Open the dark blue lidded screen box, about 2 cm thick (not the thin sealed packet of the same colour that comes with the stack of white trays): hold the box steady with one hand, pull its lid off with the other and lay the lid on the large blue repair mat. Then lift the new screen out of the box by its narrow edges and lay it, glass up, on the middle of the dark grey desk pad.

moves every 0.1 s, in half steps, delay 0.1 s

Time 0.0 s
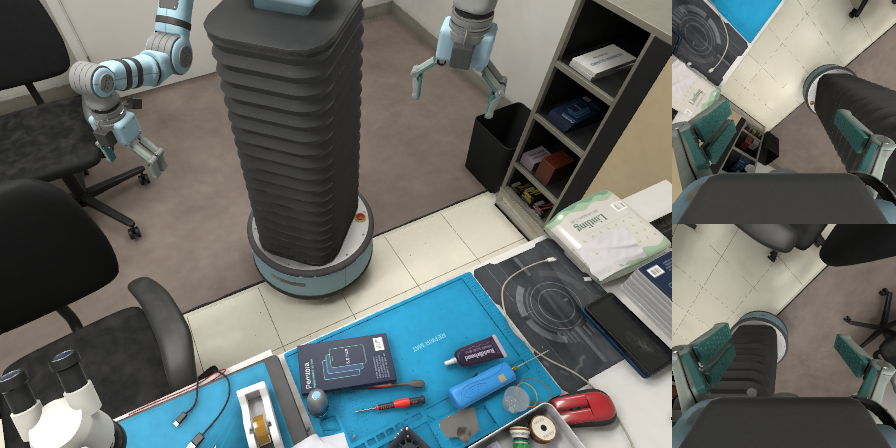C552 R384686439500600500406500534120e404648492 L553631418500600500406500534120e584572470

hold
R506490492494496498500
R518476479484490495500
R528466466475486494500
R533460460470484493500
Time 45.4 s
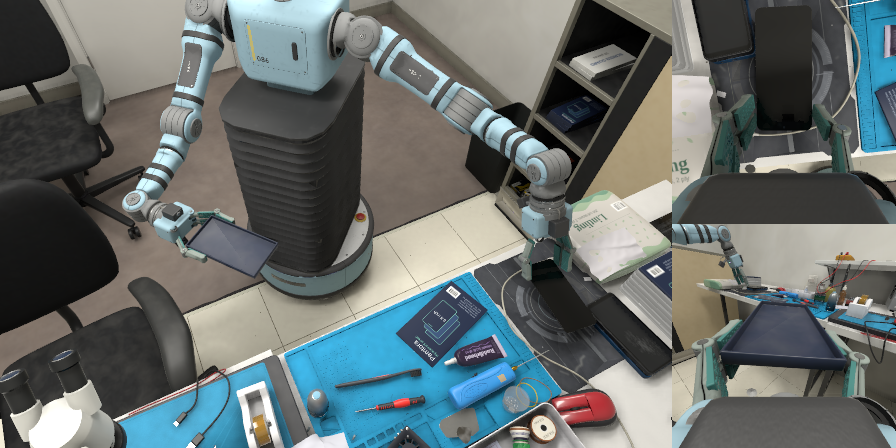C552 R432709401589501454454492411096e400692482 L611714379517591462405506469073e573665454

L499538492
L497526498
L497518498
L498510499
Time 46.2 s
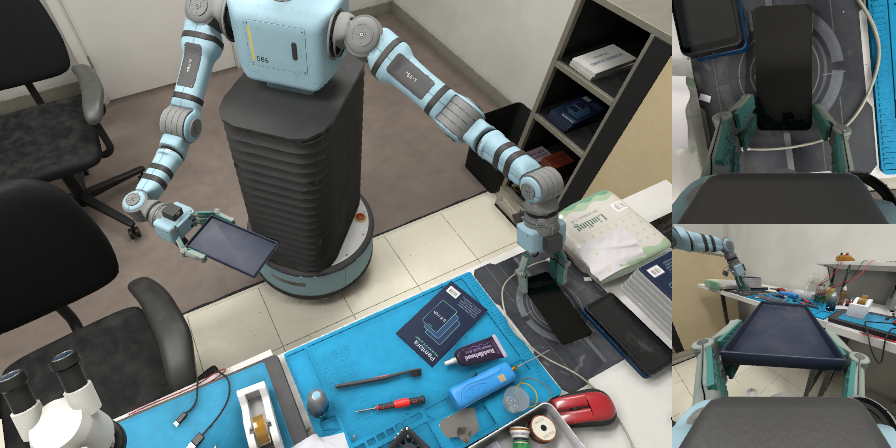C552 R432709401589501454454492411096e400691482 L611719378519590462405507469078e571668452

R500500500
hold
L498496499
L498480499
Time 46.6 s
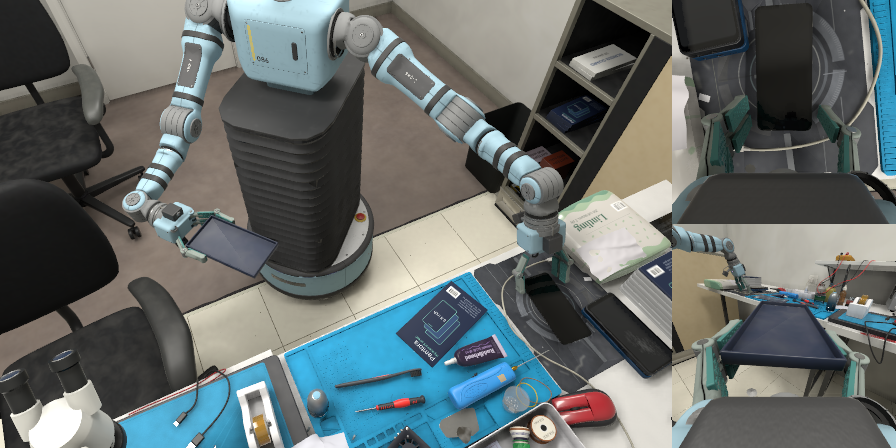C552 R432709401589501454454492411096e400691482 L611719378519590462405507469086e571668452

L498456499
L497428500502502501500
L488412496502506501500
L458430479500516503500
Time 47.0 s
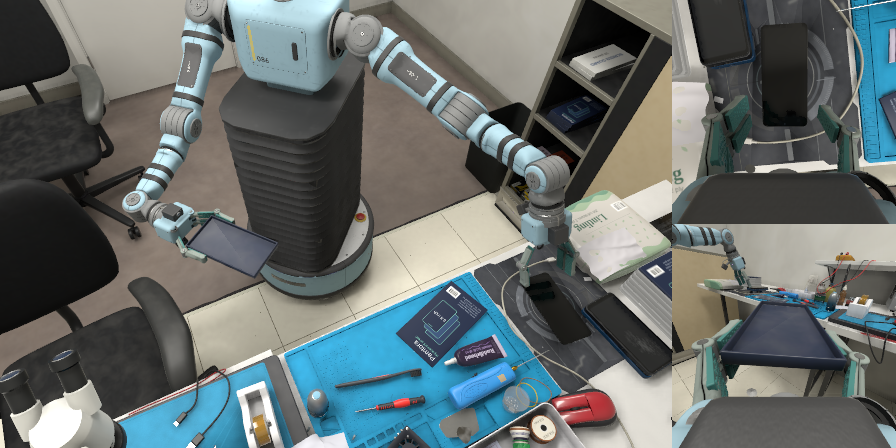C552 R432709401589501454454492411096e400691482 L610706377518591462405507471086e572663452

L426460462500528503500
L405488454502536504500
L398500453501538506534
L394504458501540506500
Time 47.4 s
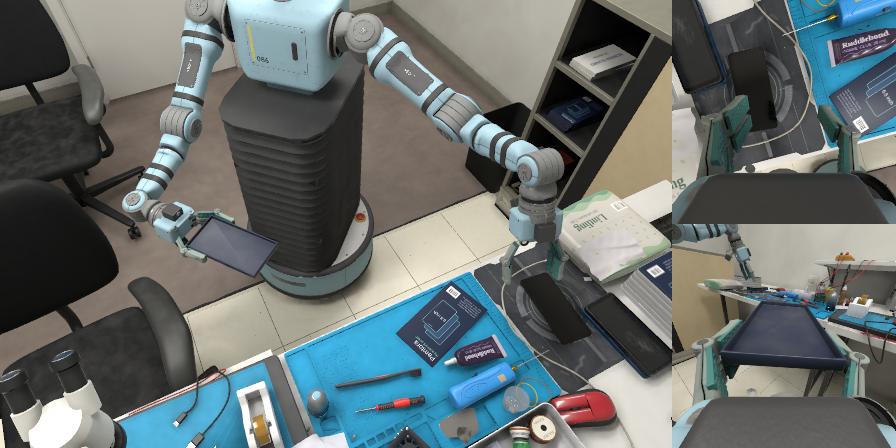C552 R432709401589501454454492411096e400692482 L590702368506591460400505496091e565664446

L395502464499540504500
L394500468498540506500
L396502472498540506500
L395502476498540506500
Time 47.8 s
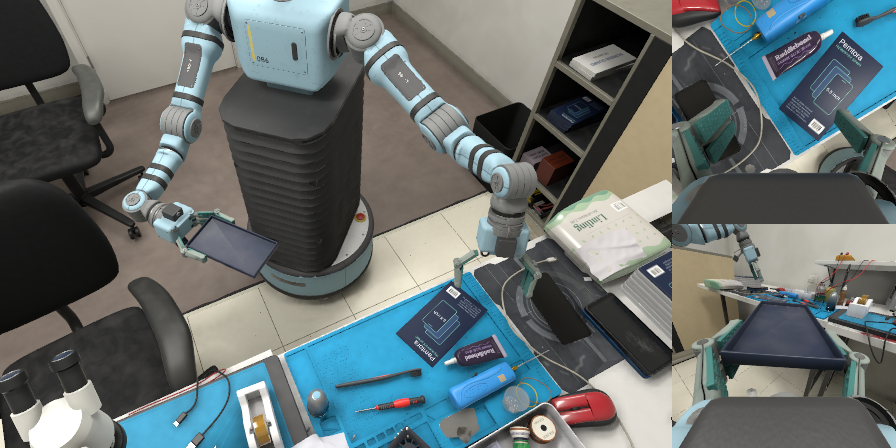C552 R432709401589501454454492411096e400692482 L569702362492591460403502525120e558666441

L394502481499540504500
L396500485498538506500
L396498489498540506500
L396498495498540506500
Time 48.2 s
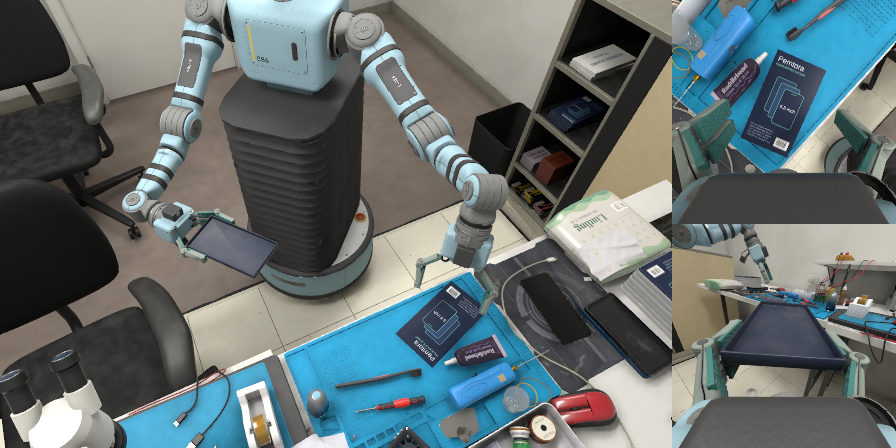C552 R432709401589501454454492411096e400692482 L550702359480590462412500547120e550668437

L397498498498540506500
L397498500498538506500
L399498504497538508500
L400498510497540508500
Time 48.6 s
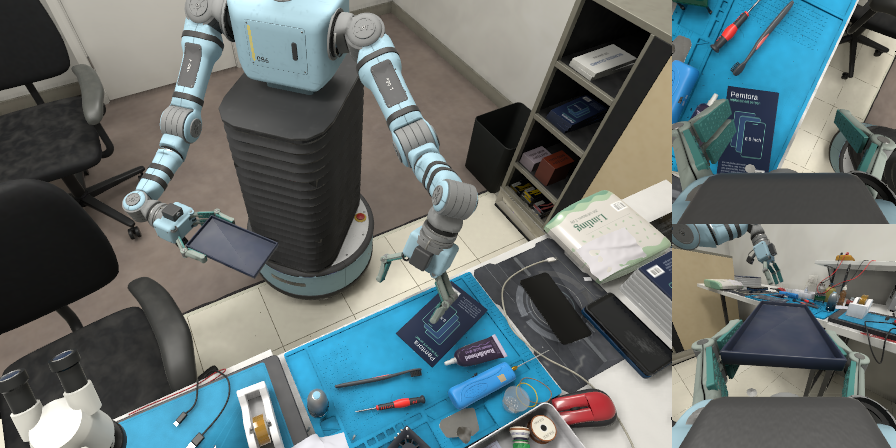C552 R432709401589501454454492411096e400692482 L527702359466589469430498572120e542670434

L403496512497540508500
L404496515495540506500
L404496518495538506500
L405496524497538508500
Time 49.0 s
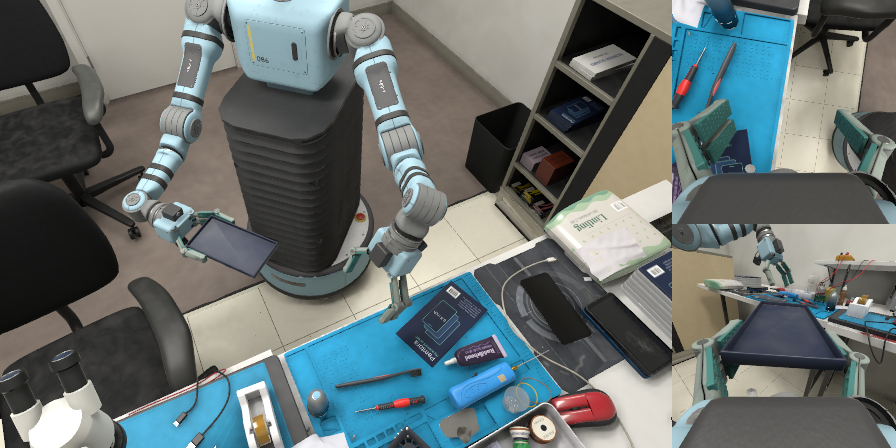C552 R432709401589501454454492411096e400692482 L507701363455586477453499588120e533672433

L409494524497538508500
L410494527496538509500
L413492530494538508500
L412492534494538508500
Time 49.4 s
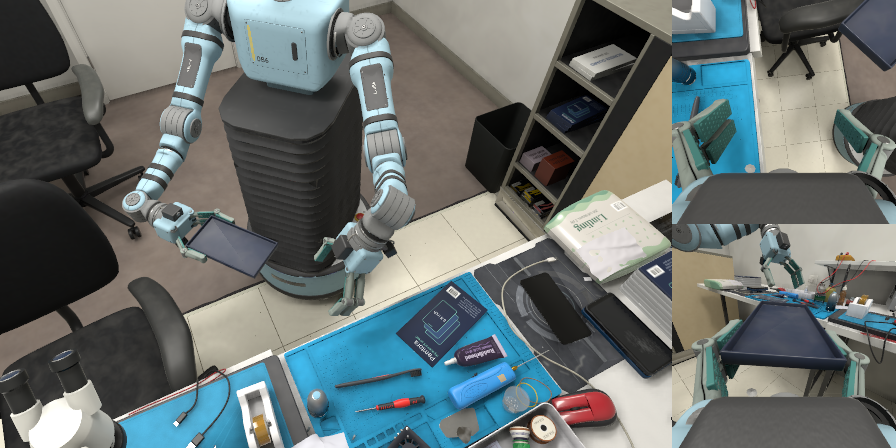C552 R432709401589501454454492411096e400692482 L488700368446583488479501598120e525673432

L412492537494538508500
L416494539496538509500
L419492542494538511500
L422492544494538511500
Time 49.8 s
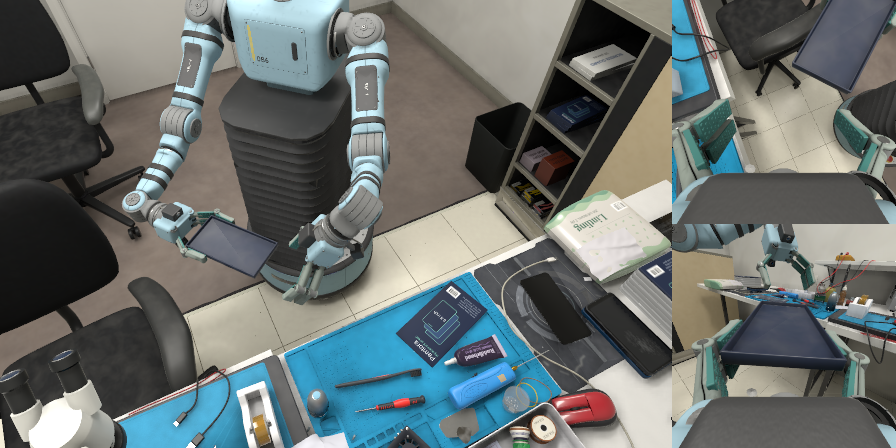C552 R432709401589501454454492411096e400691482 L473699375440580498502504600120e516674432

L424492548493538510500
L426490549493536510500
L427490550494536511500
L432492551494536511500
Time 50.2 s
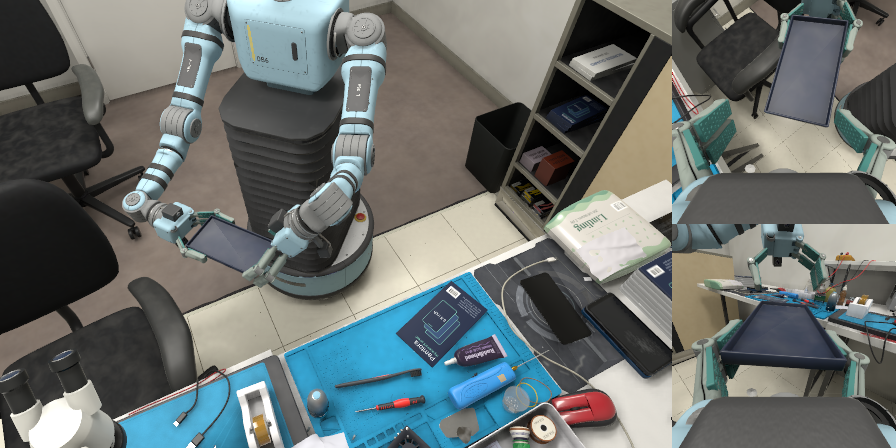C552 R432709401589501454454492411096e400691482 L455697387435575512531511594120e507675434

L438494549494534511500
L457510538496524509500
L474526525498516506500
L489538512
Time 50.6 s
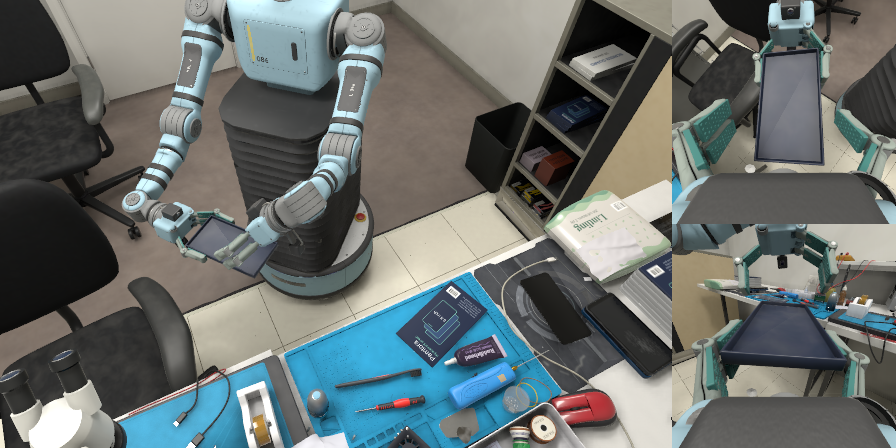C552 R432709401589501454454492411096e400691482 L448699393434573520544516588120e502678436

L498540503
L501528498
hold
hold
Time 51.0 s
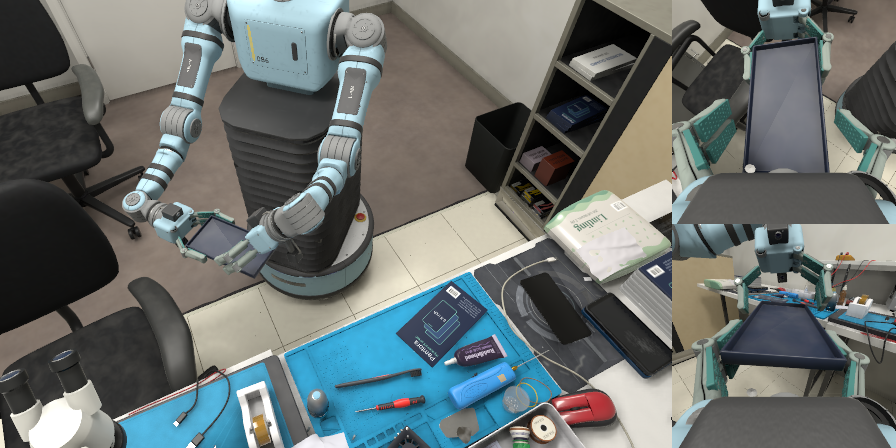C552 R432709401589501454454492411096e400692482 L447704393434572521545516588120e502680437

L500500500500500500474
hold
hold
hold
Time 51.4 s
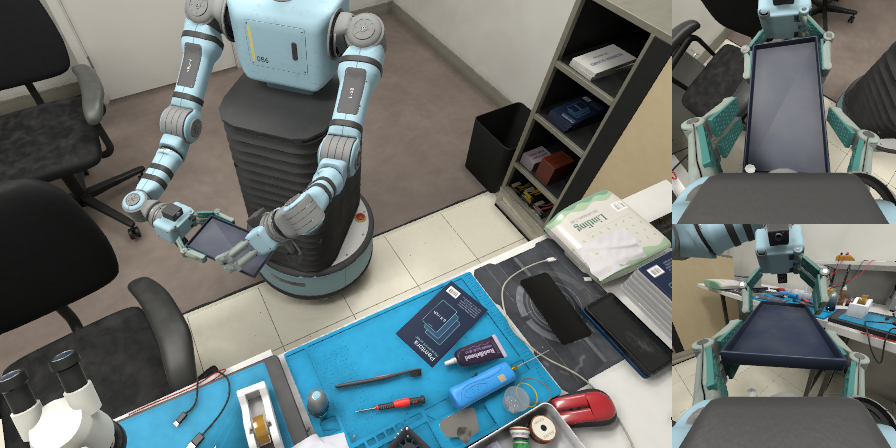C552 R432709401589501454454492411096e400692482 L447705393434572521545516588097e502679437

L500498500
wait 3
R502500501500500500524
hold
hold
